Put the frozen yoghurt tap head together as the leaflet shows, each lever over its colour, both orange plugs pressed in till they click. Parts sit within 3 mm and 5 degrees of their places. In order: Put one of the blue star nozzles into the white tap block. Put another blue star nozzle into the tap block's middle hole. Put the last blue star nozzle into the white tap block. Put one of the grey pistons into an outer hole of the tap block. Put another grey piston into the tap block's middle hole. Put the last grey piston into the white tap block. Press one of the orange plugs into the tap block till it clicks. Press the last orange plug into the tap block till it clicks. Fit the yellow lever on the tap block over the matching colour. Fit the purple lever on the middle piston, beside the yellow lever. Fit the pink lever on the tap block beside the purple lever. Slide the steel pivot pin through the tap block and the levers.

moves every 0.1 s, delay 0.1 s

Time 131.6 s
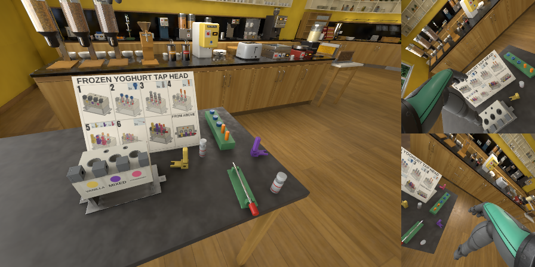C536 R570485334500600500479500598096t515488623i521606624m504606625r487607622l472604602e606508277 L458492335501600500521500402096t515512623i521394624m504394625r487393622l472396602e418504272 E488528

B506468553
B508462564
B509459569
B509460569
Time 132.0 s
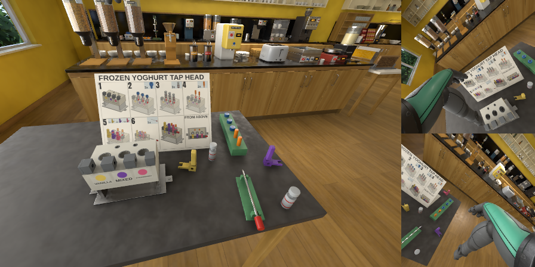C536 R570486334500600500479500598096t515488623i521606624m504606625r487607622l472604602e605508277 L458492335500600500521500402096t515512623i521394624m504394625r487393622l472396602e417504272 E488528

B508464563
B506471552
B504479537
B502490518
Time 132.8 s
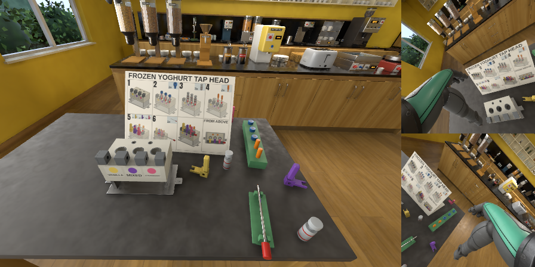C536 R570485334500600500479500598096t515488623i521606624m504606625r487607622l472604602e606508277 L458492335501600500521500402096t515512623i521394624m504394625r487393622l472396602e418504272 E488528

hold
hold
hold
hold
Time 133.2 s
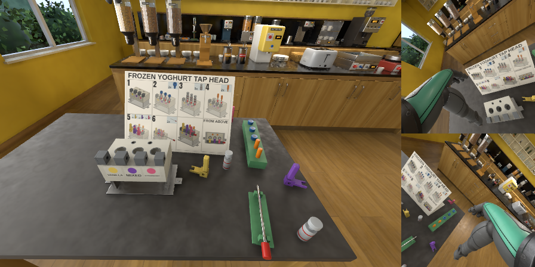C536 R570486334500600499479500598096t515488623i521606624m504606625r487607622l472604602e605508276 L458492335501600500521500402096t515512623i521394624m504394625r487393622l472396602e417504272 E488528

hold
hold
Ri501500500m501500500r500484501l500495502
Ri502500500r500456492l502471507
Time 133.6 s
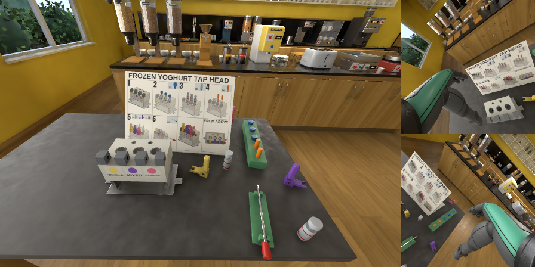C536 R570485334500600500479500598096t515488623i521606624m504606625r487603622l472603603e606508276 L458492335501600500521500402096t515512623i521394624m504394625r487393622l472396602e417504272 E488528

Ri502500500m502500500r502438465l506442491
Rr503454448l507442463
Rr502480458l505469455
Rr501497481l501493468
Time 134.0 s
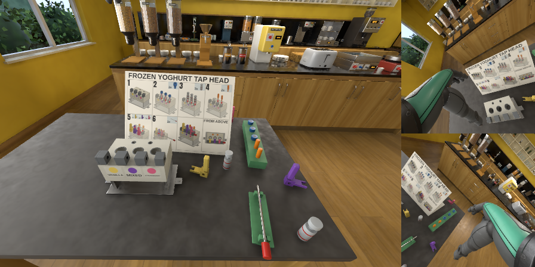C536 R570485334500600500479500598096t515488623i523606624m506606625r490540574l479538573e606508276 L458492335501600500521500402096t515512623i521394624m504394625r487393622l472396602e417504272 E488528

Rl500500490
R500500500t500501500i500495501m500498500r500501496l500501495 L499500500
R499507504t500507501i500490501m500493500 L492504500e491503497
R498517510500501500500t500511501i501486501m500488500l500501498 L481509500e480502491
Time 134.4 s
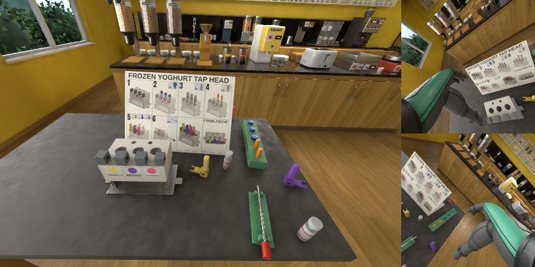C536 R570486335500600500479500598096t515490623i523600625m506604625r490540567l478539560e606509277 L457493335501600500521500402096t515512623i521394624m504394625r487393622l472396602e416504271 E488528

R496531517500502500500t500514501i501488500m500488500 L466516500e467505484
R494541524500503500500t500512500i500489500m500488500 L453522501e458506476
R493547527500503500500t500511500i500496500m500489500 L447526501e458514477
R493549528500503500500t500506500i500496500m500495500 L446526500e463519480
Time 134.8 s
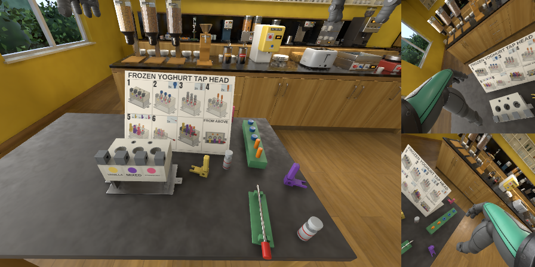C536 R568502343500600499482501598065t515506624i524586626m506588625r490541566l478539560e610516276 L440501335500600500521500402096t515512623i521394624m504394625r487393622l472396602e401507263 E488528

R494550528500503500500t500504500i500499500 L447527501e467524481
R494549529500503500500t501518499i499490500m500493499r500500498l501500498 L447525501e471521480
R494549528501503500500t500503500i500499500m500498500r500499500l501500500 L447525501e474520479
R494549528501503500500t500497500 L447525501
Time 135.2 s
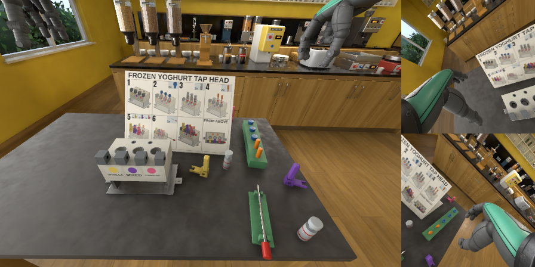C537 R565522355500600499487501599047t516519624i523580626m506582625r490540565l479539559e612523276 L418511335500600500521500402096t515512623i521394624m504394625r487393622l472396602e388516255 E488528

R494549528500503500500r500500501l500500501 L447525500
R494549528500503501500 L448525500
R494549528501503501500 L457520501
R494549528501503500500 L469515501
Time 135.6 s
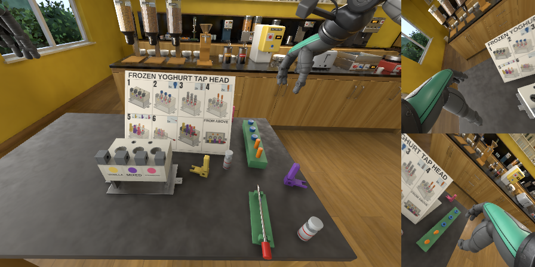C536 R563543367500600499491501600058t515510624i524583626m506584625r490540566l479539560e612528278 L398521335500600500521500402096t515512623i521394624m504394625r487393622l472396602e382524247 E488528

R494549529501503500500e493507511 L484508500
R494549529501503500500e492506511 L494503500
R495548528501503500500
R494549528500503500500
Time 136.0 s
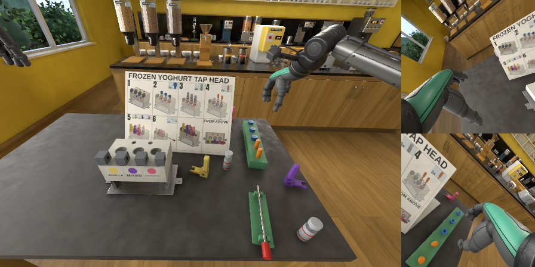C536 R560564378500600500495500600058t515510624i524583626m506584625r490540566l479539560e608532283 L393524336500600500521500402096t515512623i521394624m504394625r487393622l472396602e380525246 E488528

R494548529500503500500
R494548528501503500500
R495539523501503500500
R497528517 L500499499
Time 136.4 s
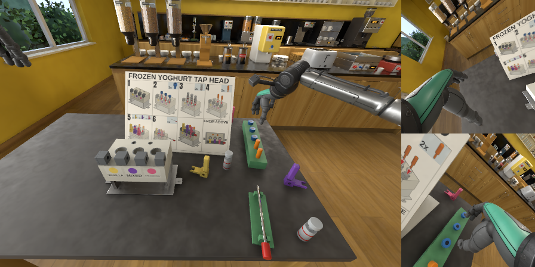C536 R558583389500600499499501600058t515510624i524583626m506584625r490540566l479539560e602537290 L393524336500600500521500402096t515512623i521394624m504394625r487393622l472396602e380525245 E488528

R498514509
R499505503
hold
hold
hold
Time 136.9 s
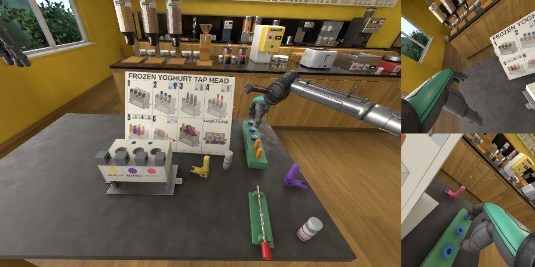C536 R557587392500600500499500600058t515510624i524583626m506584625r490540566l479539560e600538292 L393524336500600500521500402096t515512623i521394624m504394625r487393622l472396602e380525246 E488528

hold
hold
hold
R501499500
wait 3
R501511500t500505500i500496500m500496500
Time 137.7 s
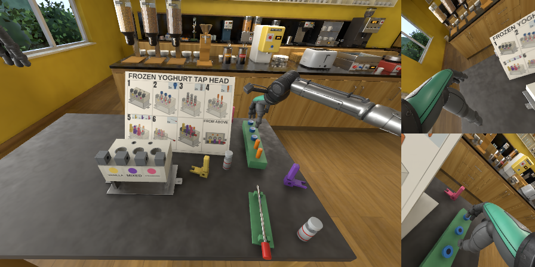C536 R557587392500600500499500600058t515510624i524583626m506584625r490540566l479539560e600538292 L393524336500600500521500402096t515512623i521394624m504394625r487393622l472396602e380525246 E488528

R502523501t500506500i500495500m500495500
R502526501500501500500t500506500i500495500m500495500e499505501
R501519500t500504500i500495500m500495500
R500511500t500504500i500495500m500495500
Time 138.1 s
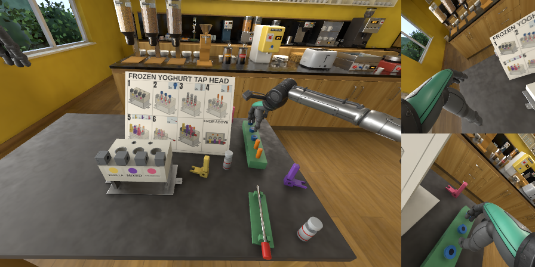C536 R558595392500600500500500600047t515516624i524578626m506579625r490540566l479539560e599540292 L393524336500600500521500402096t515512623i521394624m504394625r487393622l472396602e380525246 E488528

R500506499t500504500i500495500m500495500
Rt500504500i500494500m500495500
Rt500504500i500494500m500495500
Rt500504500i500494500m500495500
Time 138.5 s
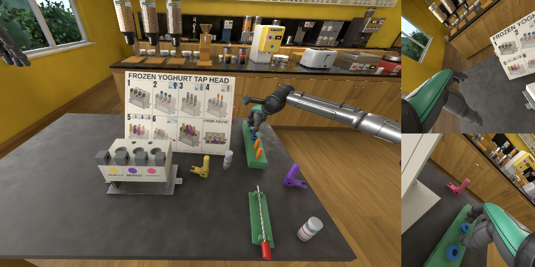C536 R558597392500600500500500600036t515520624i524571626m506572625r490540566l479539560e600541292 L393524336500600500521500402096t515512623i521394624m504394625r487393622l472396602e380525246 E488528

Rt500504500i500494500m500495500
Rt500504500i500494500m500495500
Rt500504500i500494500m500495500
Rt500505500i500494500m500495500
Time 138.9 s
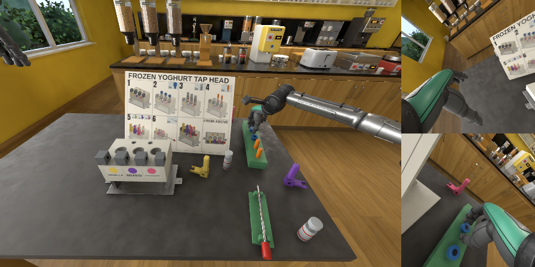C536 R558597392500600500500500600025t515525625i524564626m506566625r490540566l479539560e600541292 L393524336500600500521500402096t515512623i521394624m504394625r487393622l472396602e380525246 E488528

Rt499505500i500499500m500495500
Rt500501500i500498500m500499500
Rt500509498i499494498m500496498r500500499l500500499
Rt501515496i498490497m500493497r500500497l500500497
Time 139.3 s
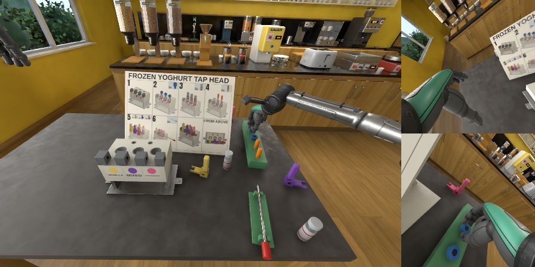C536 R558597392500600500500500600020t515527625i524562626m506563626r490540566l479539560e600541292 L393524336500600500521500402096t515512623i521394624m504394625r487393622l472396602e380525246 E488528

Rm500493497l501500497
R500499500t501516495i498490497m500492497r500500497
R500496500r500500497l501501498
R500488500r500500497l500500498
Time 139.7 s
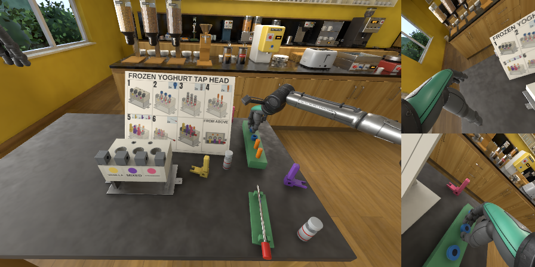C536 R558597392500600500500500600018t515529624i524560626m506563625r490540563l479539557e599541292 L393524336500600500521500402096t515512623i521394624m504394625r487393622l472396602e380525246 E488528

R500479499t502516496r500500497l500500498
R499470498r500500497l500500498
R496464495
R489462488r500501497l500501498
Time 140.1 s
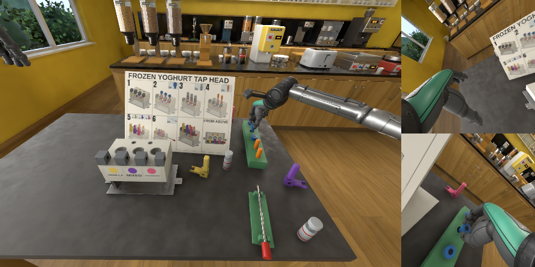C536 R558588391500600500500500600018t515528625i524560626m506562625r490540559l479540554e600538292 L393524336500600500521500402096t515512623i521394624m504394625r487393622l472396602e380525246 E488528

R482463481
R474466473t502517495m500492497l500501498e504486496
R469467468t502519494i498489496m500491496r499501499
R467468466t502521493i498488496m499490496l500501499
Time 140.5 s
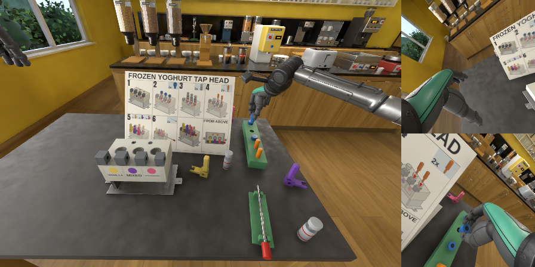C536 R549573383500600500500500600018t515528625i524560626m506562625r490541557l478541552e602533290 L393524336500600500521500402096t515512623i521394624m504394625r487393622l472396602e380525246 E488528

R467469466t502522493m499489496r500502499
R464472467
R461474468
R457480470e486488510
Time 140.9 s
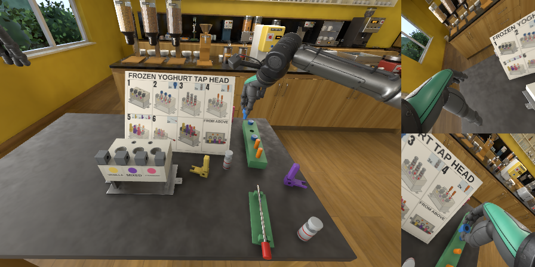C536 R535561369500600500500500600017t515529624i524560626m506562626r490543556l478542551e600529291 L393524336500600500521500402096t515512623i521394624m504394625r487393622l472396602e380525246 E488528

R454484471e482486512
R451491474e477488515
R449495476e472490517
R448501479e468492518
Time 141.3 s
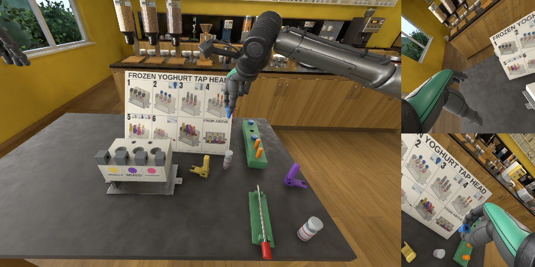C536 R516555358500600500500500600017t515529624i524560626m506562626r490543556l478542551e591524296 L393523335500600500521500402096t515512623i521394624m504394625r487393622l472396602e380525246 E488528

R447504481
R447507482
R447505482t502519494i498489496m500491496
R447505482t502516496i498491497m500493497e458494512
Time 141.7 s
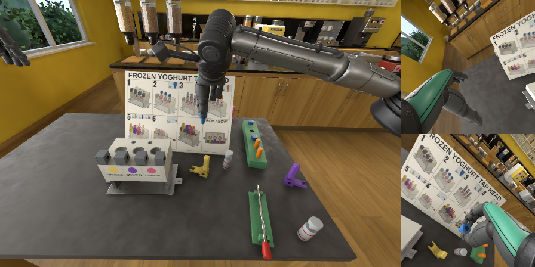C536 R495557350500600500500500600017t515529624i524560626m506562626r490543556l478542551e575522303 L393524335500600500521500402096t515512623i521394624m504394625r487393622l472396602e380525246 E488528

R447505482
R447505481
R447507481t501516495
R447506482e452497501
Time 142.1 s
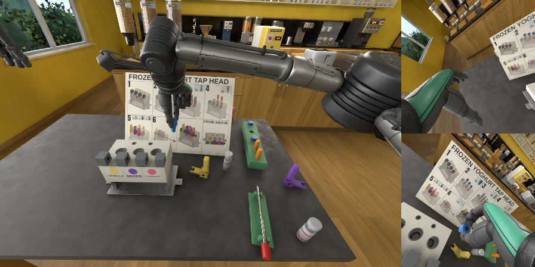C536 R473560342500600500500500600018t516528625i524560626m506562626r490543556l478542551e556521307 L393524336500600500521500402096t515512623i521394624m504394625r487393622l472396602e380525246 E488528

R447506482
R448505482
R450504483
R460504486t501517495m500492496
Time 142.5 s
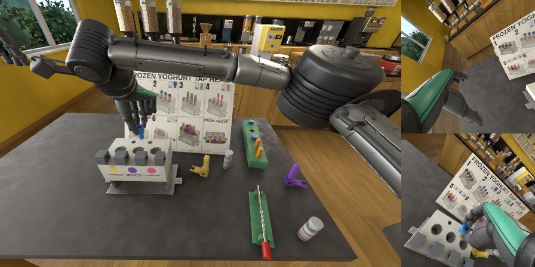C537 R451562334501600500500500600017t516528624i524560626m506562626r490543556l478542551e535520304 L393523335500600500521500402096t515512623i521394624m504394625r487393622l472396602e380525245 E488528

R472503490t502519494i499489496m500491496
R487501495t502521493i498488496m500490496
R496500499t501518495i498490497m500492497
Rt501516495i498492497m500493497
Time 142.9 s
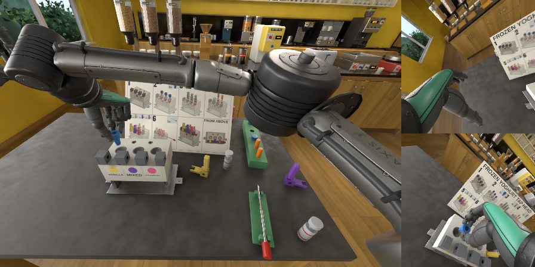C536 R442563331500600500500500600017t516529624i524560626m506562625r490543556l478542551e528521303 L393524335500600500521500402096t515512623i521394624m504394625r487393622l472396602e380525246 E488528

hold
hold
hold
hold
